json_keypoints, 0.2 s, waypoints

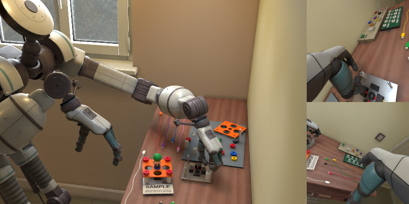R 618 -331 319, 0 0 -100, 100 0 0, 119, tips 21 -14 152, 30 130 154, 6 130 155. L 881 86 64, 4 -2 -100, -86 51 -5, 8, tips 24 -38 133, 26 -78 136, 9 -54 92. Base. Camera 1216 -1279 1059, -35 82 -45, 92 40 1
{"right": {"points": [618.2, -331.5, 438.9, 548.8, -331.4, 318.8, 687.8, -331.5, 318.9], "thumb": [21.3, -13.5, 151.9], "index": [30.0, 129.6, 153.6], "middle": [5.7, 130.2, 154.5]}, "left": {"points": [876.0, 88.5, 184.2, 869.3, 93.4, 63.7, 893.0, 79.4, 64.9], "thumb": [24.2, -38.3, 133.1], "index": [26.5, -78.1, 135.5], "middle": [8.8, -54.3, 92.3]}, "base": [0.0, 0.0, 0.000]}

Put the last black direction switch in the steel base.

{"right": {"points": [618.0, -330.9, 439.0, 548.5, -330.8, 319.0, 687.5, -331.0, 319.1]}, "left": {"points": [855.3, 170.3, 197.1, 842.3, 172.1, 76.5, 875.9, 159.8, 78.0], "thumb": [24.2, -32.3, 133.1], "index": [25.5, -84.1, 135.5], "middle": [8.8, -54.3, 92.6]}, "base": [0.0, -0.4, 0.000]}
